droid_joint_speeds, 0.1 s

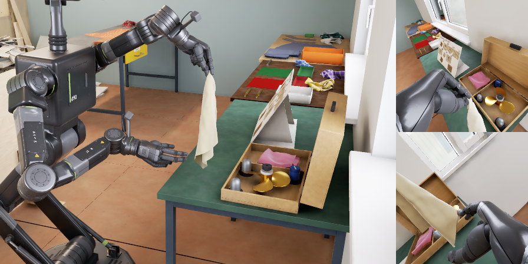R joints 31 38 -61 124 -28 -65 153, 491 -78 935, 69 68 -25, 70 -71 0, 80, tips 15 -1 124, 23 95 125, 6 94 125, -10 41 66, -21 39 59. L joints 121 -7 -92 55 71 -110 132, 580 -25 1211, 40 -13 -91, -31 -95 0, 0, tips 16 -43 125, 26 -51 126, 8 -49 126, -10 -43 56, -22 -42 51. Torso joints 283. Base. Camera 930 -1431 1556, -24 90 -36, 96 27 2

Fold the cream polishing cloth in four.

[-0.02, -0.04, -0.01, -0.07, -0.04, 0.04, 0.02, 0.17, 0.000, 0.000, 0.000, 0.000, 0.000, 0.000, 0.000, 0.000, 0.000, 0.000, 0.000, 0.000, 0.000, 0.000, 0.000, 0.00, 0.00, 0.00, 0.00, 0.00, 0.00, 0.00, 1.00, 0.000, 0.000, 0.000, 0.000, 0.000, 0.000, 0.000, 0.000, 0.000, 0.000, 0.000, 0.000, 0.000, 0.000, 0.000, 0.000, 0.000, 0.000, 0.00]
